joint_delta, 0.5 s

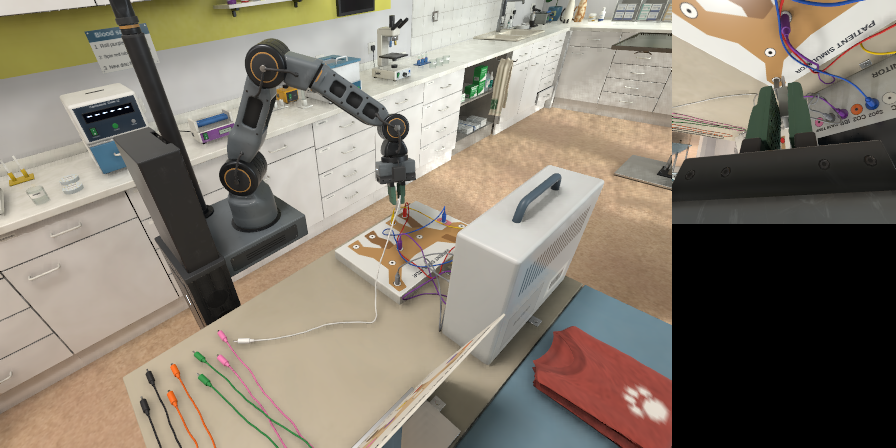R joints 47 19 108 -23 52 91, 318 -361 194, -18 -25 -95, 83 -56 0, 11. Torso joints 575. Base. Camera -299 -886 699, 49 65 -58, 75 -65 -8

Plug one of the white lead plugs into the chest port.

R394702335341566761489 B500500500
